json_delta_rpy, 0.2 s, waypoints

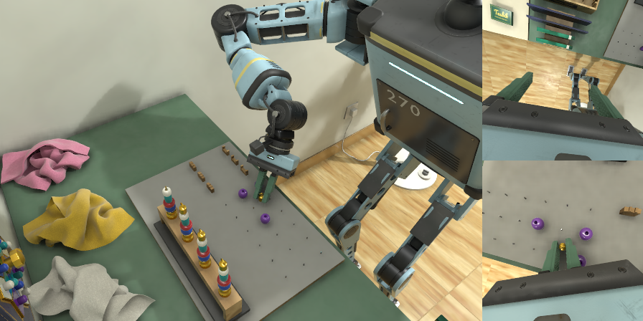R 451 -136 28, 47 22 -86, 42 -91 0, 13. L 356 325 352, 0 0 -100, 0 -100 0, 110. Base. Camera 821 311 743, -40 -57 -72, -82 57 0

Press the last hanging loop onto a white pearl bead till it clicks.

{"right": {"position": {"x": 0.0, "y": -0.2, "z": -0.3}, "rotation": {"roll": 0.0, "pitch": 0.0, "yaw": -0.1}, "grip": 0.00}, "left": {"position": {"x": -0.5, "y": 0.0, "z": 0.6}}, "base": {"forward": -0.3, "left": -0.8, "turn_left": 0.0}}
